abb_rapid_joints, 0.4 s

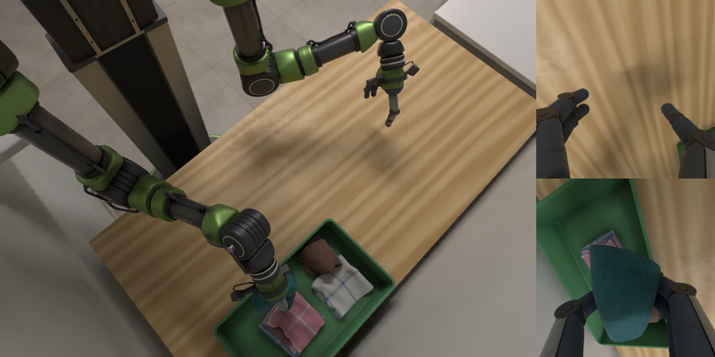R joints -28 9 106 -29 -70 -146, 571 -35 932, 22 -2 -98, -97 12 -22, 23, tips 0 -20 146, 12 21 147, -12 20 147. L joints 65 1 111 51 -100 112, 347 527 909, 16 -6 -98, 93 -32 17, 100, tips 0 59 145, 12 -58 146, -12 -58 146. Torso joints 651. Base. Camera 561 -53 1750, -26 20 -94, 60 80 1
T_ROB_R: MoveAbsJ [-28.1,8.7,105.6,-29.2,-69.7,-145.7], vmax, fine, tool0;
T_ROB_R: g_MoveTo 22.8;
T_ROB_R: Set_thumb [0.0,-19.7,145.8];
T_ROB_R: Set_index [11.5,20.5,147.1];
T_ROB_R: Set_middle [-11.5,19.8,147.2];
T_ROB_L: MoveAbsJ [64.5,1.5,111.3,50.6,-99.8,111.6], vmax, fine, tool0;
T_ROB_L: g_MoveTo 99.6;
T_ROB_L: Set_thumb [0.0,58.9,145.3];
T_ROB_L: Set_index [11.5,-57.7,146.4];
T_ROB_L: Set_middle [-11.5,-58.0,146.4];
Set_torso [651.3];
Set_base [0.0,0.0,0.0];

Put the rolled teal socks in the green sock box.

T_ROB_R: MoveAbsJ [-19.8,11.3,101.1,-22.8,-64.0,-153.4], vmax, fine, tool0;
T_ROB_R: g_MoveTo 19.2;
T_ROB_R: Set_thumb [0.0,-17.3,144.9];
T_ROB_R: Set_index [11.5,18.8,146.6];
T_ROB_R: Set_middle [-11.5,17.5,146.4];
T_ROB_L: g_MoveTo 99.8;
T_ROB_L: Set_thumb [0.0,59.1,145.2];
T_ROB_L: Set_index [11.5,-57.9,146.1];
T_ROB_L: Set_middle [-11.5,-57.8,146.3];
Set_base [0.0,-0.2,0.0];
